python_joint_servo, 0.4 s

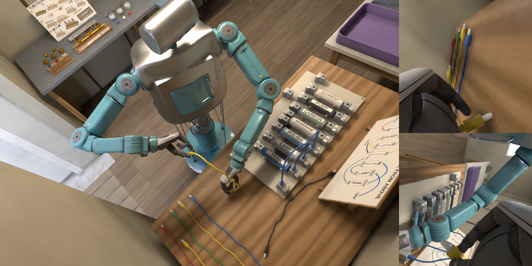R joints 53 69 -43 131 108 -43 -96, 417 -137 310, 72 44 -54, -53 85 0, 3, tips 16 34 124, 16 59 125, 7 45 62. L joints 66 15 -92 71 51 -19 -25, 561 -43 33, 55 -8 -83, -5 99 -12, 17, tips 15 -24 124, 15 -70 125, 6 -44 74. Torso joints 356. Base. Camera 838 -101 1147, -50 4 -87, 41 89 -20
right.servo_j([0.918, 1.198, -0.758, 2.281, 1.877, -0.751, -1.673])
right.gripper.move(0.003)
right.move_thumb(0.016, 0.034, 0.124)
right.move_index(0.016, 0.059, 0.125)
right.move_middle(0.007, 0.045, 0.062)
left.servo_j([1.145, 0.265, -1.611, 1.244, 0.883, -0.331, -0.430])
left.gripper.move(0.017)
left.move_thumb(0.015, -0.024, 0.124)
left.move_index(0.015, -0.070, 0.125)
left.move_middle(0.006, -0.044, 0.074)
torso.move(0.356)
base.move(0.000, 0.000, 0.000)

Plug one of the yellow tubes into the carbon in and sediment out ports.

right.gripper.move(0.000)
right.move_thumb(0.017, 0.049, 0.119)
right.move_index(0.018, 0.044, 0.120)
left.servo_j([1.146, 0.265, -1.612, 1.243, 0.885, -0.330, -0.431])
left.move_thumb(0.016, -0.024, 0.124)
left.move_index(0.015, -0.069, 0.125)
